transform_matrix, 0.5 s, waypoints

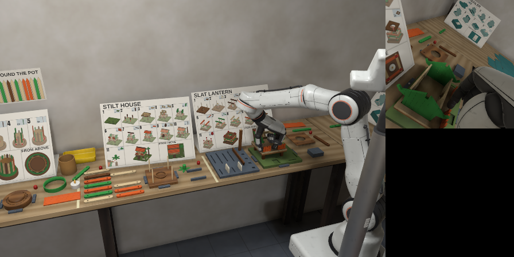R 571 89 83, 5 0 -100, 0 -100 0, 27, tips 21 32 176, 21 101 178, 9 61 98, -14 58 85, -31 56 78. Base. Camera -592 793 871, 85 -25 -46, -29 -96 -1
matrix: 0.999 -0.002 0.054 0.571 -0.002 -1.000 -0.002 0.089 0.054 0.002 -0.999 0.083; gripper: 0.027; thumb: 0.021 0.032 0.176; index: 0.021 0.101 0.178; middle: 0.009 0.061 0.098; ring: -0.014 0.058 0.085; little: -0.031 0.056 0.078
base: 0.000 0.000 0.000

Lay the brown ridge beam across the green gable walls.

matrix: 0.999 -0.002 0.055 0.565 -0.002 -1.000 -0.002 0.089 0.055 0.002 -0.999 0.092; middle: 0.009 0.062 0.106; ring: -0.014 0.057 0.092; little: -0.030 0.056 0.084
